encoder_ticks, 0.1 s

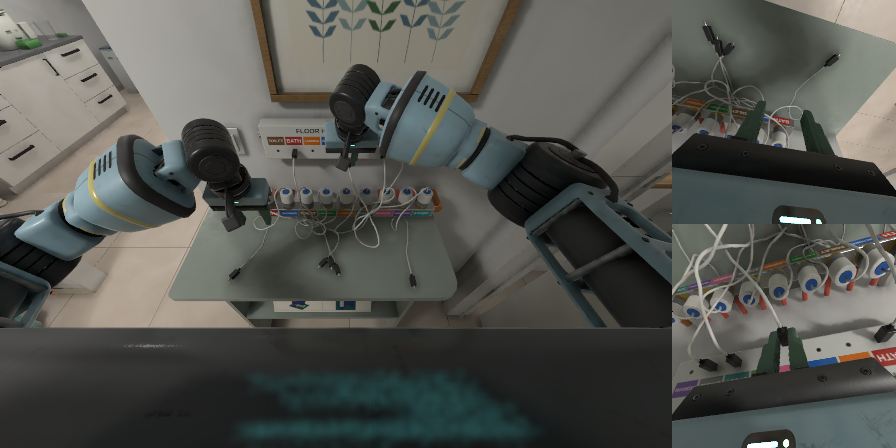R joints 94 11 -75 75 58 -89 60, 601 -32 260, 42 0 -91, -1 100 0, 13. L joints 76 41 -62 115 67 -103 65, 447 189 208, 19 0 -98, -1 100 0, 50. Torso joints 505. Base. Head 0 51. Camera 107 0 605, 63 0 -77, 0 -100 0
3115,2173,1190,2904,2706,1038,2728,13,2914,2514,1339,3353,2807,879,2789,50,505,0,0,2048,2048,2624

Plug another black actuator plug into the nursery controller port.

3116,2169,1191,2893,2703,1044,2723,0,2914,2515,1339,3353,2808,880,2789,50,505,0,0,2048,2048,2622
